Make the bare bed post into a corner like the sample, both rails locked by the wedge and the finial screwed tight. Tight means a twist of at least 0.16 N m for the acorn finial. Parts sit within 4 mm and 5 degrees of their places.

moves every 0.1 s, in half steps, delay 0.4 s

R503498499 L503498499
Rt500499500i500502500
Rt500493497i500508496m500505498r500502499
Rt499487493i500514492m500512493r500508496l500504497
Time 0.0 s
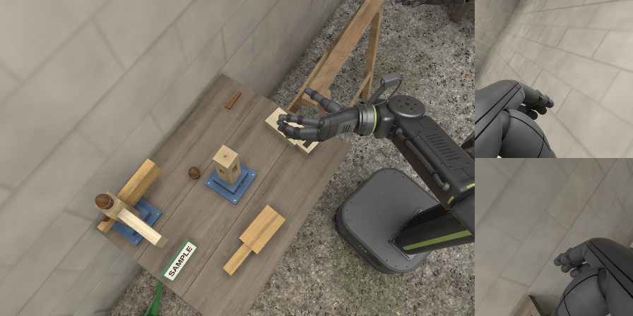C569 R610684432405522476487542590081t513490603i518589604m503590605r489590602l476588586e718696443 L521644326419515557559525577081t513510603i518411604m503410605r489410602l476412586e594626252

Rt500483488i500521486m500517488r500515490l499509493
Rt499486489i500515489m500512491r500516489l498515486
Ri500511491m500510492r500510492l498513488
Rt501496496i500507493r500507494
Ri500506494
Ri500504495r500503498l499503496
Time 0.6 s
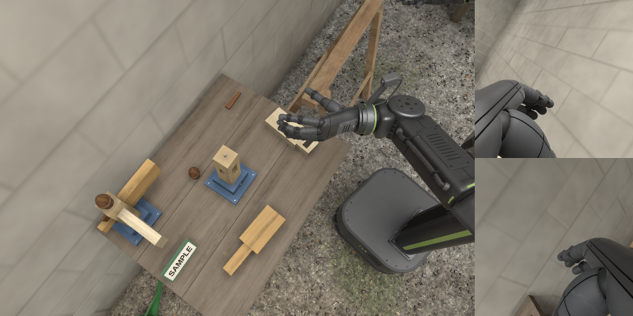C569 R610684432405522476487542590081t512475595i518604597m503603597r489601596l476592583e718696443 L521644326419515557559525577081t513510603i518411604m503410605r489410602l476412586e594626252

Ri500503496l499503496
Ri501502497 B501502501
Ri501502497l499503496 B506509507
Ri501502497 B513520515
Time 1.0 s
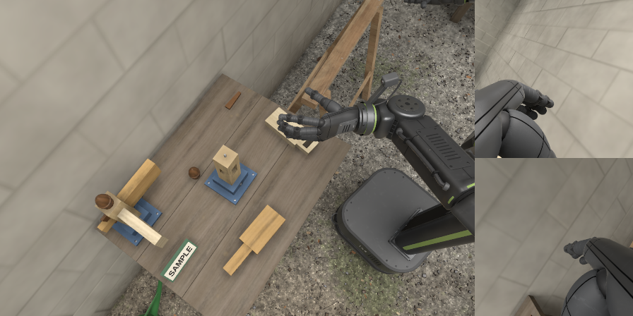C569 R610684432405522476487542590081t513469589i517610592m503610591r489610588l475602574e718696443 L521644326419515557559525577081t513510603i518411604m503410605r489410602l476412586e594626252

Ri500502496 B521532524
R485502494 B527542530
B531550536
Ri500499500 B533553538
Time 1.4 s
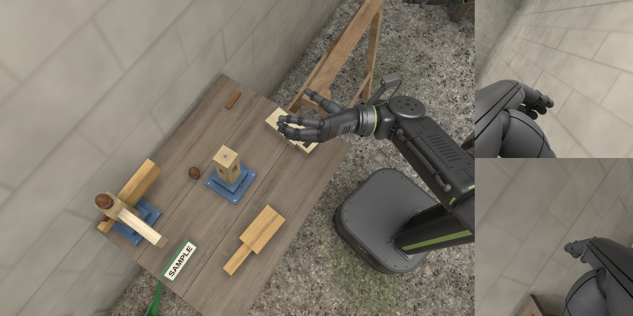C569 R605683430406521474485542589081t513469589i518610592m503611591r489611588l475603572e711696443 L519643322418514556557526578081t513510603i518411604m503410605r489410602l476412586e591625249

B533553539
B532550537
B528545533
B522536526
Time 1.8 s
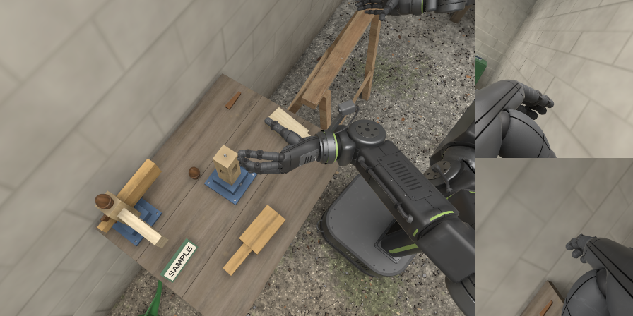C569 R570684418409522465477542588081t513469589i518612589m503611591r489611588l474604572e676696442 L494644302413515548550525583081t513510603i518411604m503410605r489410602l476412586e576626237

B515524517
B508511508
hold
hold
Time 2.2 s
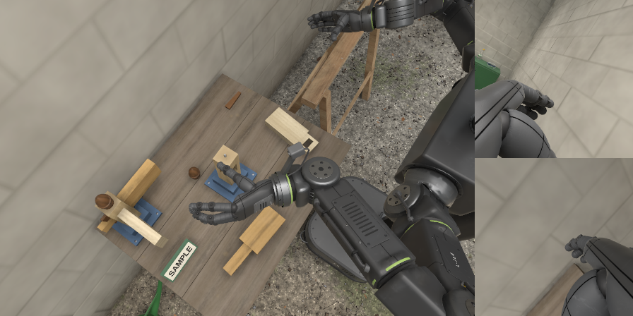C569 R539684403413522457469542585081t513469589i518610590m503611591r489611588l474604572e644696438 L475644281409515539542525587081t513510603i518411604m503410605r489410602l476412586e564626224

hold
hold
hold
hold
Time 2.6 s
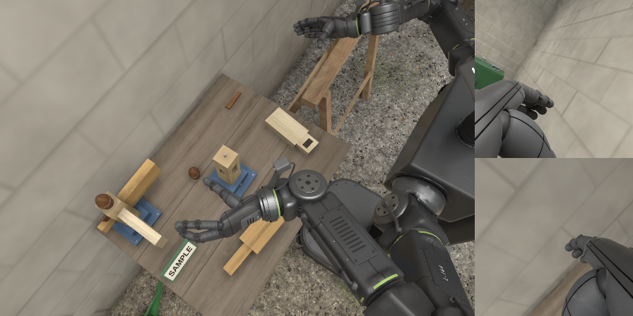C569 R537684402413522456468542585081t513469589i518610590m503611591r489611588l474604571e640696437 L474643278409514538540526588081t513510603i518411604m503410605r489410602l476412586e562625222

hold
hold
hold
hold
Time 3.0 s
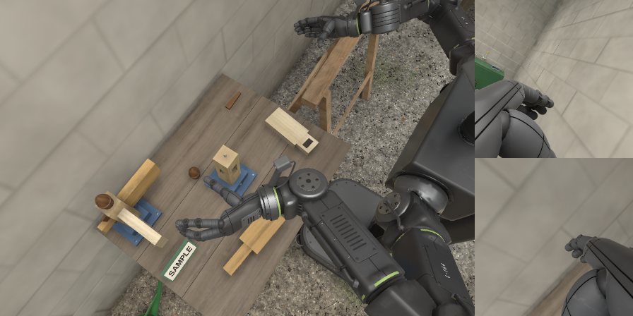C569 R535684401413522456468542585081t513469589i518610590m503611591r489611588l474604571e639696437 L473644278409515538540525588081t513510603i518411604m503410605r489410602l476412586e561626222

hold
hold
hold
R497504492504496500500
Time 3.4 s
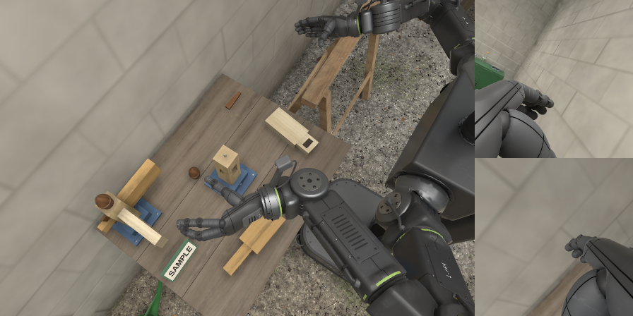C569 R536684401413522456468542585081t513469589i518610590m503611591r489611588l474604571e639696437 L473644278409515538540525588081t513510603i518411604m503410605r489410602l476412586e561626222

R486516482513488499500e484500498
R470534462526476495500e470500499
R456552442539464494500e458498498
R447574421551450490500e443496497
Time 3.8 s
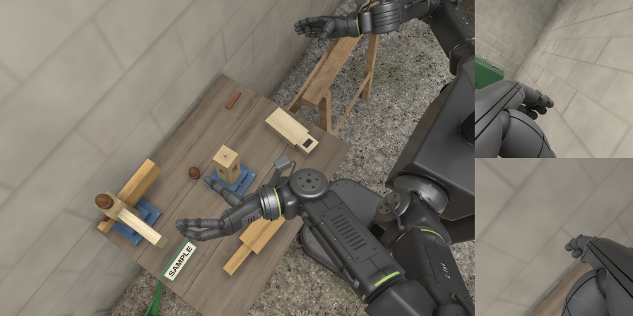C569 R536684401413522456467542585081t513469589i518610590m503611591r489611588l474604571e639696437 L473644278409515538540525588081t513510603i518411604m503410605r489410602l476412586e561626222

R445594405566438490500e430494492
R448618391581428491500e424488491
R457638384593418494500e415480486
R474658386603408495500e414472483
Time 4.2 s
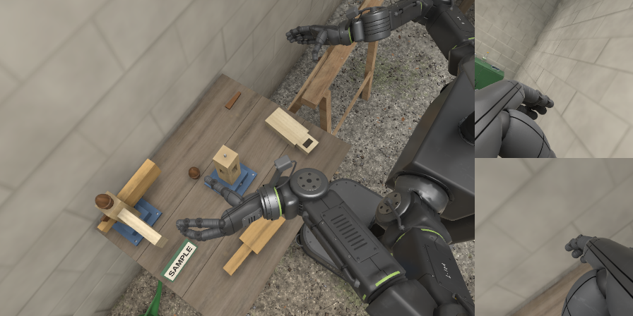C569 R529692393423535446453527584081t513469589i518610590m503611591r489611588l474605571e632696437 L473644278409515538540525588081t513510603i518411604m503410605r489410602l476412586e561626222

R493674398608402498500e414468479
R512684421614398500500e418460479
R529684449613396502500e422454476
R542674480610396500500e429452474
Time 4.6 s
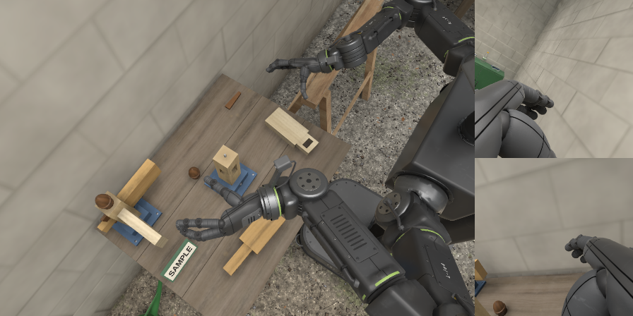C569 R521719372456571445416488553081t513469589i518610590m503611591r489611588l474605571e619694434 L473644278409515538540525588081t513510603i518411604m503410605r489410602l476412586e561626222

R551660512603400500500e436450472
R553636534591410499500e446452474
R550610548578422498500e452452475
R542582551561436498500
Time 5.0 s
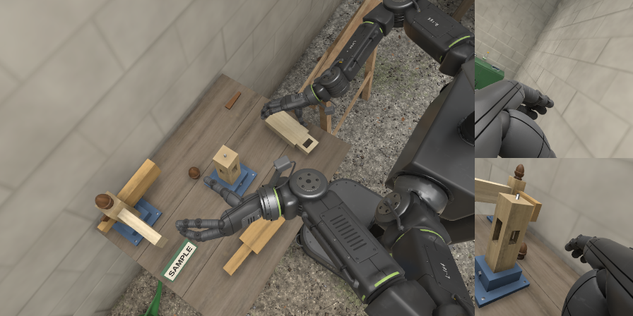C569 R525747364476594476404474492081t513469589i518610590m503611591r489611588l474605571e605688430 L473644278409515538540525588081t513510603i518411604m503410605r489410602l476412586e561625222

R531554542544454498500
R519530529527472498500
hold
hold
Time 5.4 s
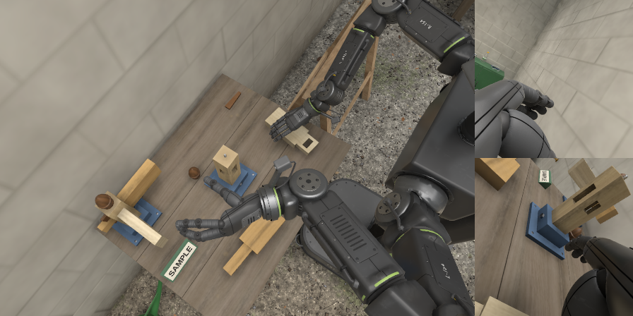C569 R534769373478596516424493435081t513469589i518610590m503611591r489611588l474605571e598681427 L473644278409515538540525588081t513510603i518411604m503410605r489410602l476412586e561625222

hold
hold
hold
hold
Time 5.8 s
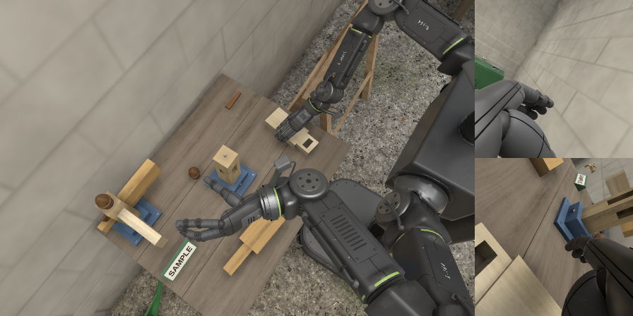C569 R535771376478595522430500429081t513469589i518610590m503611591r489611588l474605571e595678425 L473644278409515538540525588081t513510603i518411604m503410605r489410602l476412586e561625222

R504498500
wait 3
R501518513t500504504i500494504m500496504r500495504l502496505
R499538525t500509508i500489508m500490508r500489508
R495554528t500510508i500496503m500497502r500494505
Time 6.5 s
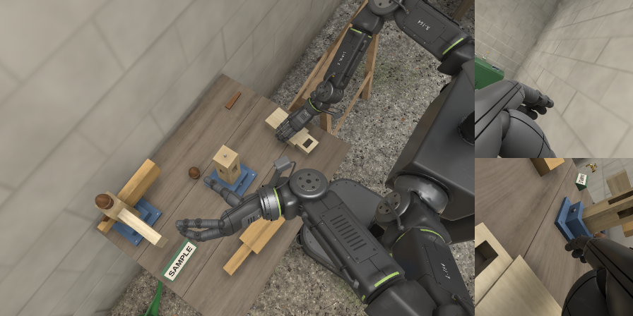C569 R536771375478595522430500429081t513469589i518610590m503611591r489611588l474605571e595678425 L473644278409515538540525588081t513510603i518411604m503410605r489410602l476412586e561625222

R495558524t500510506i500495503m500497500r500496503l501497503
R496552516t500498499i500497502m500496503r500497502l501496504
R498544510t500497498m500496504r500496503
R499526504t500498499i500498502m500497503r500497502l500498502
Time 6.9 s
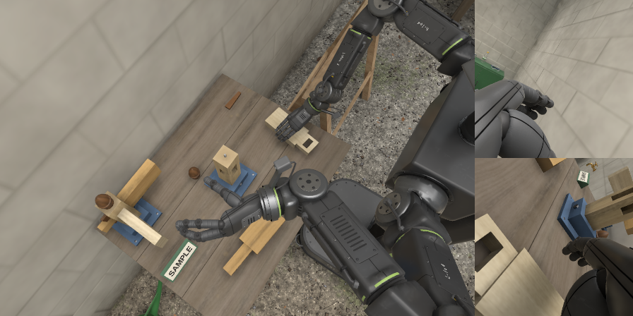C569 R535776378478595522430500429081t513476596i518602596m503604596r489603594l476601575e596682426 L473644278409515538541525588081t513510603i518411604m503410605r489410602l476412586e561625222

Rt500502502m500497502
Rt500507503i500498501m500497501
Rt500519507i500490504m500493502
Rt500502501i500499500m501500500
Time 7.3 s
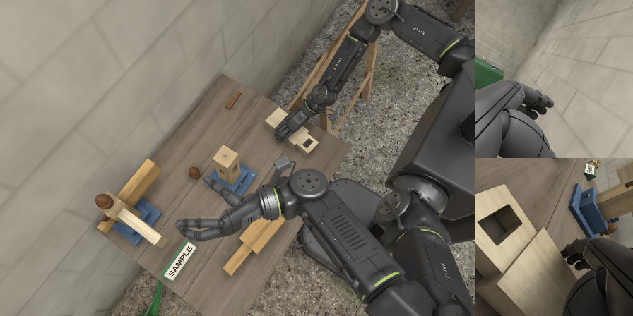C569 R534784381478595522429500429081t513477596i518600598m503601599r489600597l477597579e597689425 L473644278409515538541525588081t513510603i518411604m503410605r489410602l476412586e561625222

Rt500507503i500497502m500498501
Rt486494497i500490504m500489504r500487505
Rt487504500i501483504m499485503r499483505
Rt492512502i501483504m499487503r498483504
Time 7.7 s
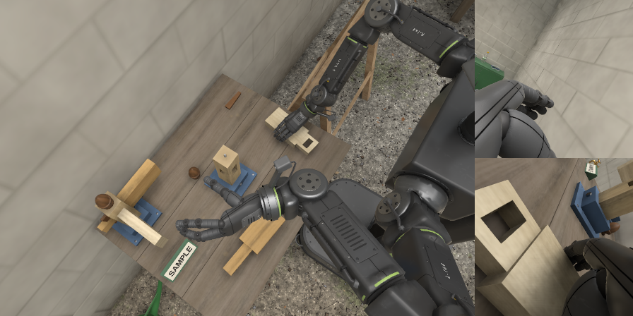C569 R534785381478595522430500429081t513489602i518593601m503596600r489599597l476597579e597690425 L473644278409515538540525588081t513510603i518411604m503410605r489410602l476412586e561625222

Rt500520504i500494503m498492504r497485503
Rt503527505i499497502m499493504r498487502
Rt504530504i499484501m498493504r496486502
Rt504529504i500480501m498492503r496484501
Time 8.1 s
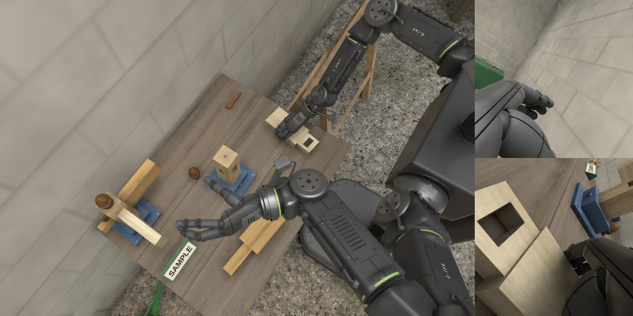C569 R534785380478595522429500429081t501489601i518582604m503583604r489584601l476597579e597690425 L473644278409515538540525588081t513510603i518411604m503410605r489410602l476412586e561625222

Ri500483501m499490503
Rt504531504i500488501
Rm500492501r499485500
hold
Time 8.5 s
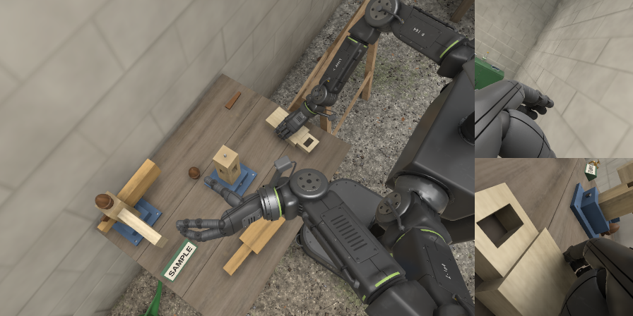C569 R534784380478595522430500429078t501491602i517582605m501582608r485581603l475596579e597690425 L473644278409515538540525588081t513510603i518411604m503410605r489410602l476412586e561625222

Rt503533504r500485500
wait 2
R495486496494506500500
R487470490489510496500
R481456484481516493500
R478452479476520490500
R483452472471526486500
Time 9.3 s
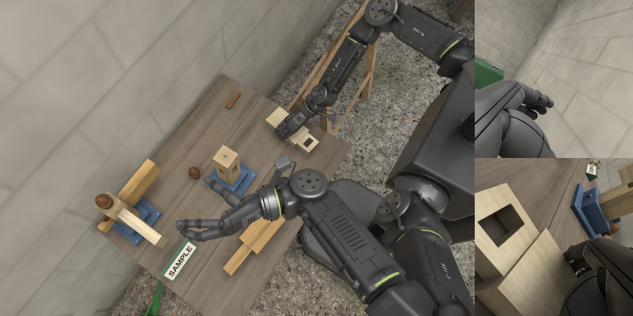C569 R534784380478595522430500429079t501490602i517582604m500582610r484581603l475596580e597689425 L473644278409515538540525588081t513510603i518411604m503410605r489410602l476412586e561625222

R485454468467528485500
R486458464468530483500
R487462463466528482500
R488464461466528482500
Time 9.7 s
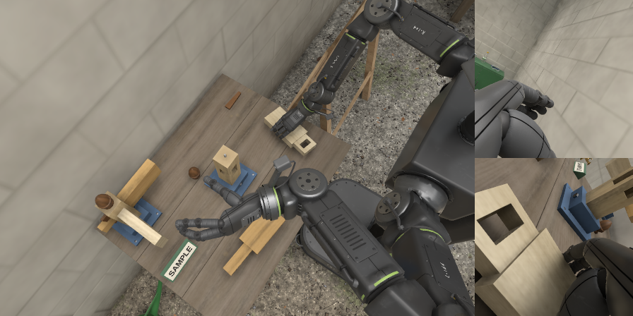C569 R531778377484598513424496436079t504491603i517582604m499582610r484580603l475596580e594684424 L473644278409515538540525588081t513510603i518411604m503410605r489410602l476412586e561625222

R488468459466528482500
R491470458467530480500
R493472458467530480500
R493476457468530479500
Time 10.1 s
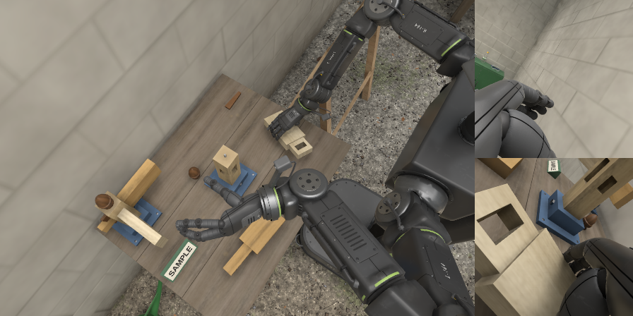C569 R528771370496600493412493453079t504491603i517582604m499582610r484580603l475596580e592680423 L473644278409515538540525588081t513510603i518411604m503410605r489410602l476412586e561625222

R493478457468528479500
R493480457468528479500
R496480455468528477500e479492481 Le499500502
R498482456468530477500e479496481
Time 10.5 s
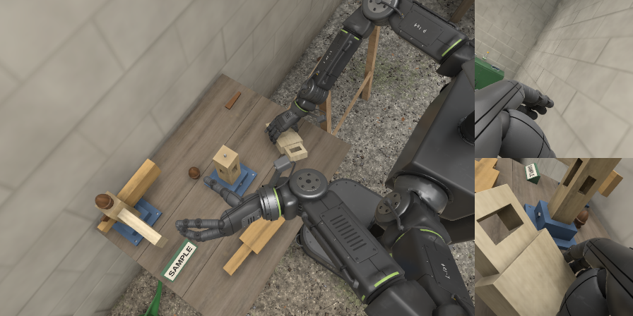C569 R527766362505597474405497470079t504491603i517582604m499582610r484580603l475596580e589678421 L473644278409515538540525588081t513510603i518411604m503410605r489410602l476412586e561625222

R498482456469528475500e480492479
R496484455469528475500e480500479
R496486455469528475500e483504483
R496486455471528476500e486514486
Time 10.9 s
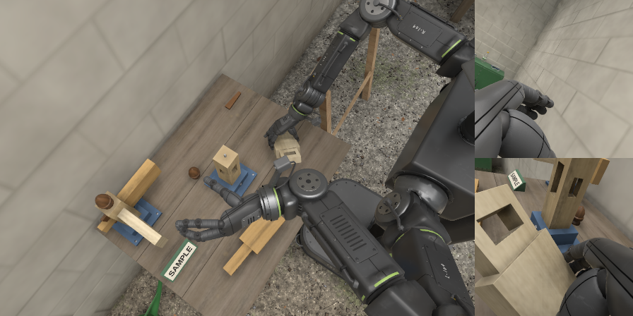C569 R526764355511590458401504484079t504491603i517582604m499582610r484580603l475596580e586677418 L473644278409515538540525588081t513510603i518411604m503410605r489410602l476412586e562625222

R498486456471528476500e494520493
R499488454472528474500e499534497
R501490455472528472500e501540498
R499490454471528471500e504552500
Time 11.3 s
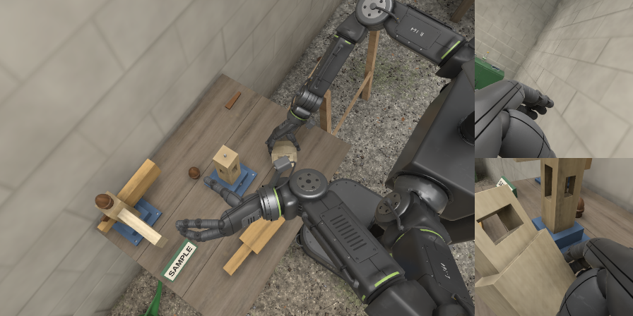C569 R524761346515577438402519500078t504491603i517582604m499582610r484580603l475596580e584678415 L473644278409515538540525588081t513510603i518411604m503410605r489410602l476412586e562626222

R498490456471528471500e503548497
R497490458472528472500
R499492459473526470500
R499492459473526470500
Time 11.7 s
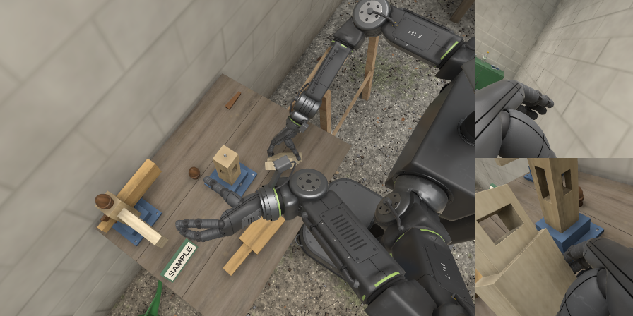C569 R524759339515565426407534511078t504491603i517582604m499582610r484580603l475596580e583684415 L473644278409515538540525588081t513510603i518411604m503410605r489410602l476412586e562625222

R497492458473526470500
R496494460476528469500
R496492460476528469500
R496494462476526467500
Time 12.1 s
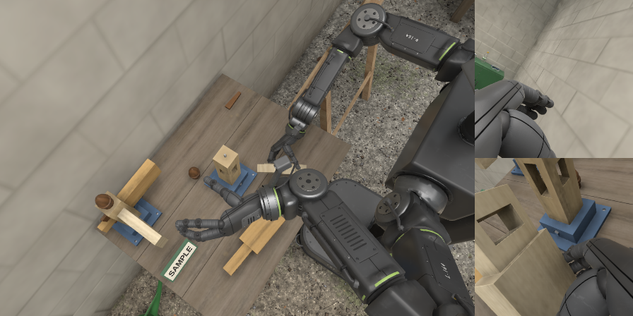C569 R523757331512550414416552518078t504491603i517582604m499582610r484580603l475596580e583690413 L473644278409515538540525588081t513510603i518411604m503410605r489410602l476412586e562625222

R496494462475526466500
R495494464475526466500e487520478
R494494465476526467500e487518478
R492494467476524467500e489516479
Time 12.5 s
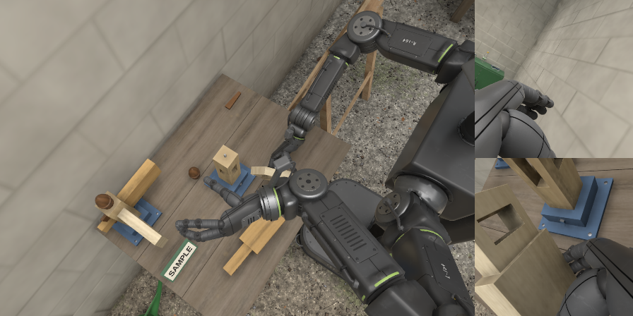C569 R522756324506535406431569521078t504491603i517582604m499582610r484580603l475596580e581695410 L473644278409515538540525588081t513510603i518411604m503410605r489410602l476412586e562625222

R490494470477524465500e491518479
R489494472477524465500e491520479
R488494476480524464500
R485494479480524464500
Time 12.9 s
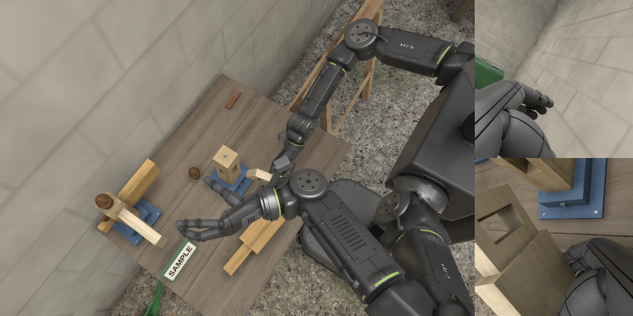C569 R520755317497520402449584519078t504491603i517582604m499582610r484580603l475596580e580698407 L473644278409515538540525588081t513510603i518411604m503410605r489410602l476412586e562625222

R482494484480524464500
R478494491482522465500
R478494496483520467500
R478492502485516473500
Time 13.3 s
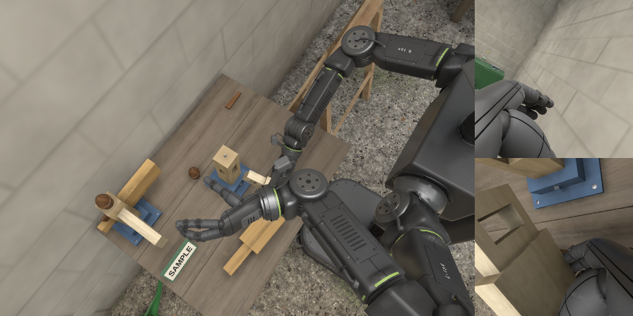C569 R517754312486509401470595513078t504491603i517582604m499582610r484580603l475596580e578701403 L473644278409515538540525588081t513510603i518411604m503410605r489410602l476412586e562626222

R481494505487514478500
R487496506
hold
R502498501499502497500
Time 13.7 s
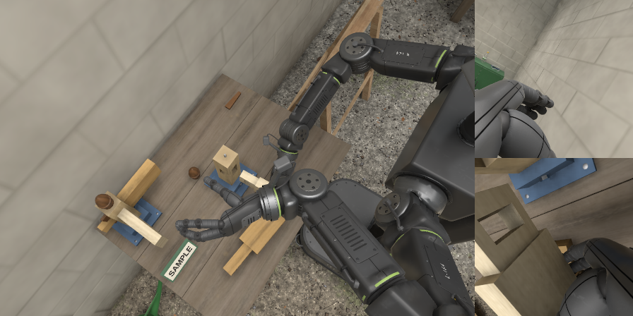C569 R513753311475503403492600505078t504491603i517582604m499582610r484580603l475596580e578705401 L473644278409515538540525588081t513510603i518411604m503410605r489410602l476412586e562626222

hold
hold
R502498501
hold
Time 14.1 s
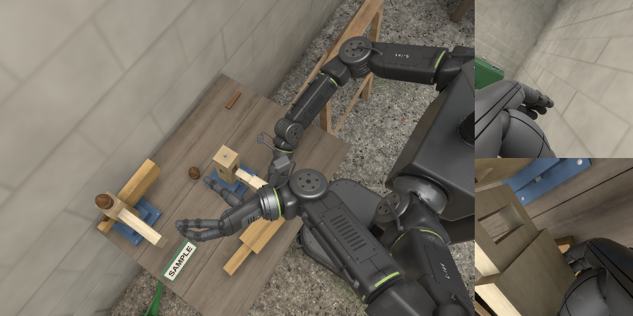C569 R510752312471501404500600501078t504491603i517582604m499582610r484580603l475596580e578706400 L473644278409515538540525588081t513510603i518411604m503410605r489410602l476412586e562626222

hold
R501498503500500504500
R500498504501500509500
R499498508500500511500
R499498508500500511500
hold
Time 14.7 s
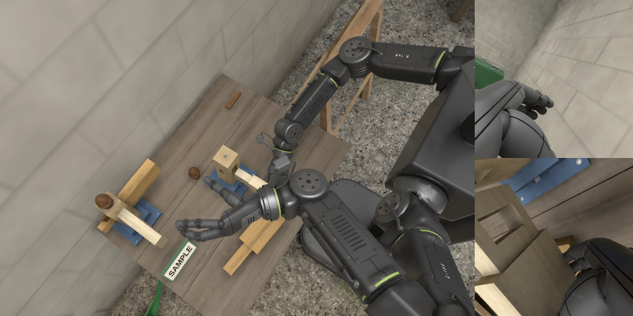C569 R510752312470501405500600501078t504491603i517582604m499582610r484580603l475596580e578706400 L473644278409515538540525588081t513510603i518411604m503410605r489410602l476412586e562626222

hold
hold
hold
hold
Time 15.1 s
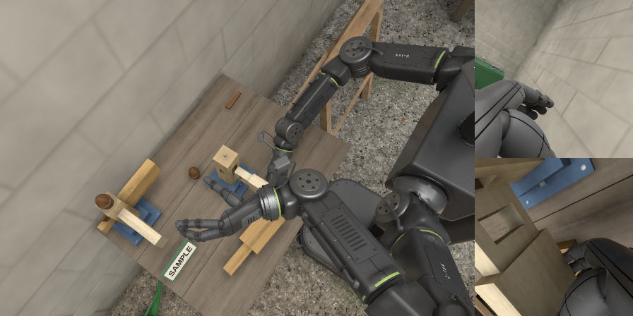C569 R509752313470499405494600501078t504491603i517582604m499582610r484580603l475596580e579707401 L473644278409515538540525588081t513510603i518411604m503410605r489410602l476412586e562626222

R503496499
R503496499498502499500
hold
R499496502
R496498505
R493498508
R493498508
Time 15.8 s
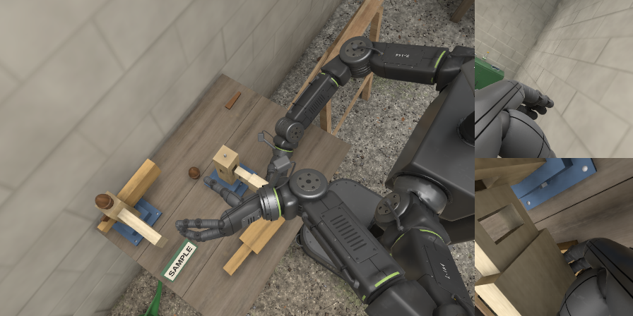C569 R509752313470499405494600500078t504491603i517582604m499582610r484580603l475596580e579707401 L473644278409515538540525588081t513510603i518411604m503410605r489410602l476412586e562626222

R492496510
R493498508
R490498509
R487498512
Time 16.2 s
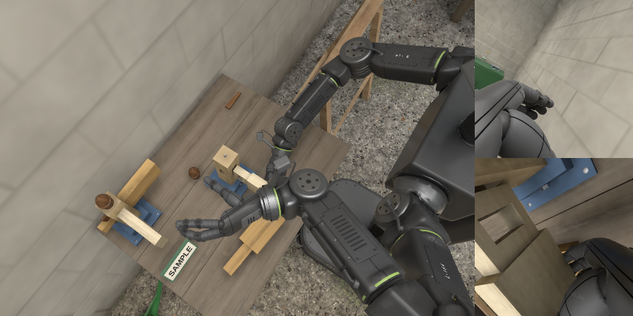C569 R508752314469498405494600500078t504491603i517582604m499582610r484580603l475596580e579707400 L473644278409515538540525588081t513510603i518411604m503410605r489410602l476412586e562626222

R502498501500500500500
hold
hold
hold
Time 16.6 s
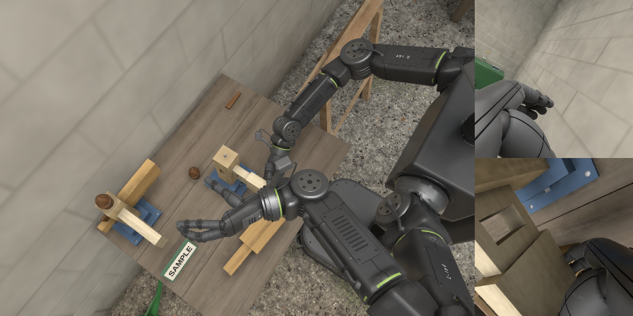C569 R507752314470498405495600500078t502491602i516583604m498582610r482580603l474596580e579708400 L474644277409514538540525588081t513510603i518411604m503410605r489410602l476412586e562626223

hold
hold
R501498503499500502500
R499498504
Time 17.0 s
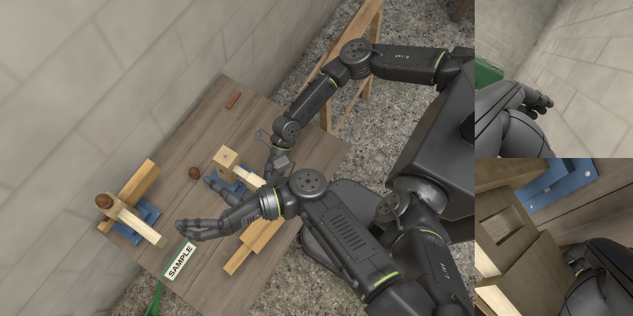C569 R507752314470499405495600500078t503491602i517583604m499582610r483580603l474596580e579708400 L473644278409515538541525588081t513510603i518411604m503410605r489410602l476412586e561626223

R495498507
R492498510
R489498513
R485498516
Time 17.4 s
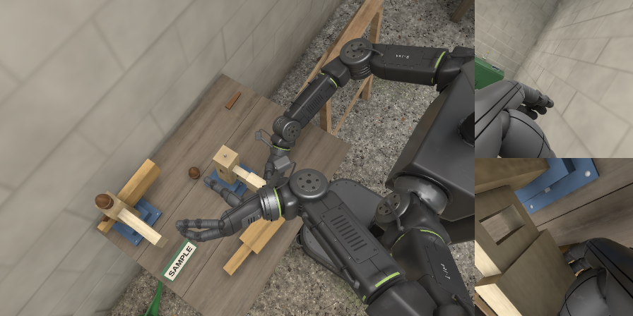C569 R507752314470498405494600500079t503491603i517583604m499582610r483580603l474596580e579708400 L473644278409515538540525588081t513510603i518411604m503410605r489410602l476412586e562626223

R502500501
R504500500
hold
hold
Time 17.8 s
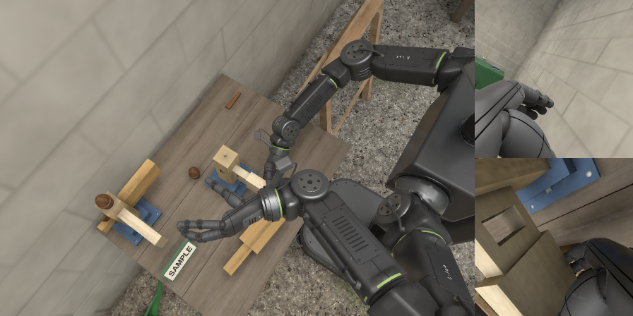C569 R506752314470498405495600500078t501491602i516583604m499582610r482580603l474596580e579709399 L474644277409514538540525588081t513510603i518411604m503410605r489410602l476412586e562625223

hold
hold
R507498498
R512498496
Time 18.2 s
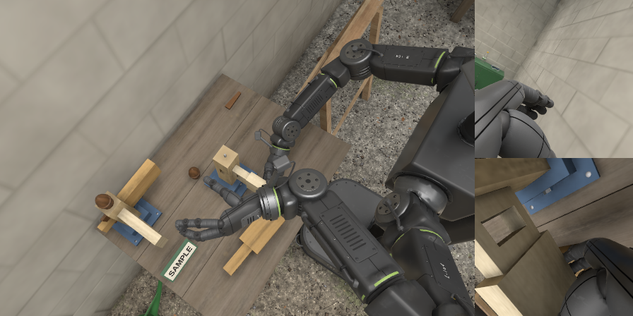C569 R507752314469498405494600500078t502491602i517583604m499582610r483580603l474596580e579708400 L473644278409515538541525588081t513510603i518411604m503410605r489410602l476412586e561626223

R516498491
R519496490
hold
R510498495
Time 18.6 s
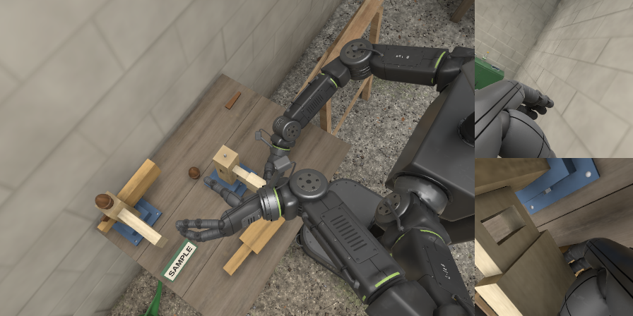C569 R507752314469498405494600500079t504491603i517583604m499582610r483580603l474596580e579708400 L473644278409515538541525588081t513510603i518411604m503410605r489410602l476412586e562626223

hold
hold
hold
hold
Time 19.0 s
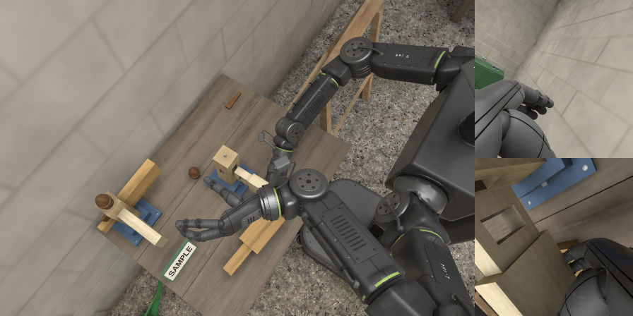C569 R509752313469498405494600500079t504491603i517583604m500582610r483580603l474596580e579707401 L473644278409515538540525588081t513510603i518411604m503410605r489410602l476412586e562626222

R502496501501500503500
R500494504503502503500
R498494506505502504500
hold
R499496504
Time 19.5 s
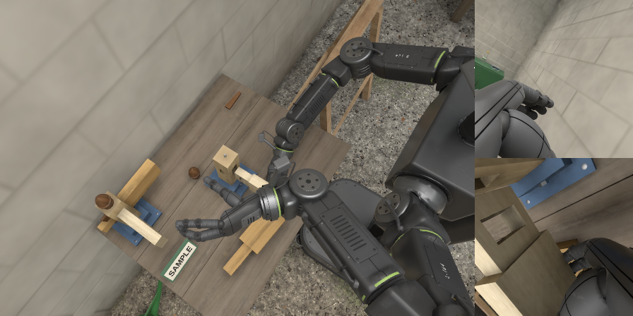C569 R509752312470498405494600500079t504491603i517583604m500582610r483580603l474596580e579707401 L473644278409515538540525588081t513510603i518411604m503410605r489410602l476412586e562626222

R499498504
R495498507
R493498508
R490498509
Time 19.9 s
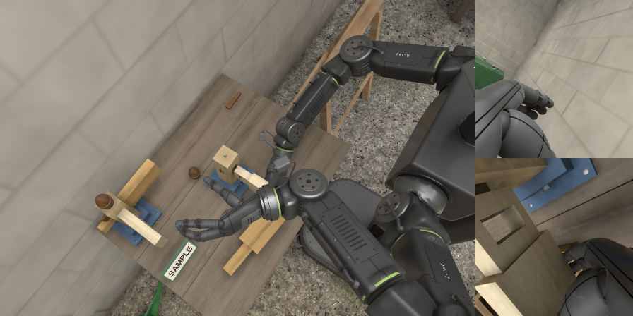C569 R508752313469500405492600502079t504491603i517583604m500582610r483580603l474596580e579706401 L473644278409515538540525588081t513510603i518411604m503410605r489410602l476412586e562626222

R490498509
R490498509
R490498509
R491498507
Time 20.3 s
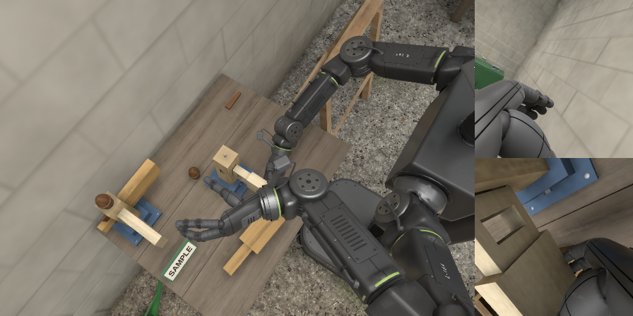C569 R507752314469500405492600502079t503491603i517583604m499582610r483580603l474596580e579707401 L473644278409515538540525588081t513510603i518411604m503410605r489410602l476412586e562626222

R490498509
R492498510
R492498510
R492498510
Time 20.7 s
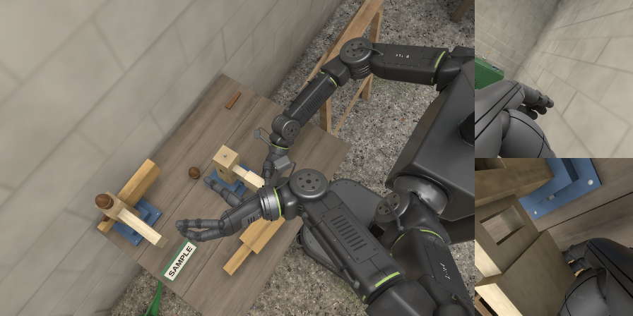C569 R505752316469500405492600502079t503491603i517583604m500582610r483580603l474596580e579707400 L473644278409515538540525588081t513510603i518411604m503410605r489410602l476412586e562626222

R490498509
R490498509
R490498509
R493498508
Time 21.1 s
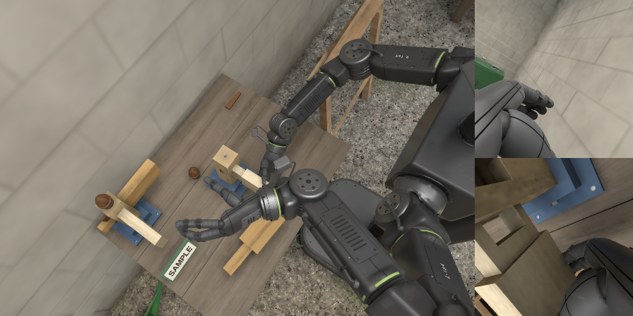C569 R503752317469500405492600502079t503491603i517583604m500582610r483580603l474596580e579708399 L473644278409515538540525588081t513510603i518411604m503410605r489410602l476412586e562626222

R491498507
R490498509
R490498509
R492498510
